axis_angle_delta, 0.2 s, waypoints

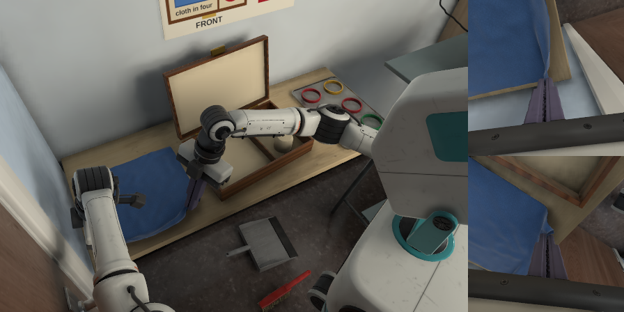R 526 129 868, 8 32 -95, -99 -6 -10, 2. L 614 357 868, 20 16 -97, -87 49 -10, 2. Base. Camera 133 433 1652, 41 -49 -77, -75 -66 2

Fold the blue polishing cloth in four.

right position: 3.7 -0.9 2.9; rotation: -0.25 -0.77 -0.58 8.6; gripper: 0.2
left position: 3.4 -1.6 2.9; rotation: -0.33 -0.93 0.15 6.6; gripper: 0.0
base: 0.0 0.0 0.0
